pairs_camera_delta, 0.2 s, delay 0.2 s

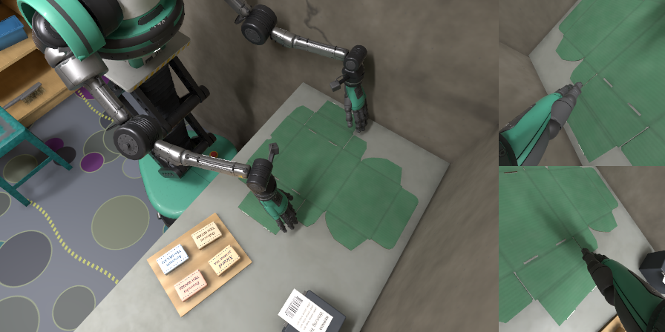R 44 118 965, -39 31 87, 86 46 22, 28, tips 55 104 74, 26 141 101, 5 153 102, -18 145 97, -40 121 87. L 317 -198 1139, -30 19 93, -68 -73 -7, 30, tips 55 -104 74, 27 -144 97, 5 -154 102, -18 -145 98, -40 -121 87. Base. Camera 1755, 1 -48 -88

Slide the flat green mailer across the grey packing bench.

R: position x=+0 y=+4 z=+6 rotation rx=-0.1 ry=+0.2 rz=-0.1 grip=+1 thumb thumb_x=+0 thumb_y=+0 thumb_z=+1 index index_x=+0 index_y=+3 index_z=-4 middle middle_x=+0 middle_y=+0 middle_z=+0 ring ring_x=+0 ring_y=-1 ring_z=+0 little little_x=+0 little_y=+2 little_z=-3 | L: position x=+1 y=+4 z=+6 rotation rx=+0.0 ry=+0.1 rz=+0.0 grip=+1 thumb thumb_x=+0 thumb_y=+0 thumb_z=+0 index index_x=+0 index_y=+1 index_z=+0 middle middle_x=+0 middle_y=+1 middle_z=+0 ring ring_x=+0 ring_y=+0 ring_z=+0 little little_x=+0 little_y=-2 little_z=-3 | base forward=+0 left=+0 turn_left=+0.0
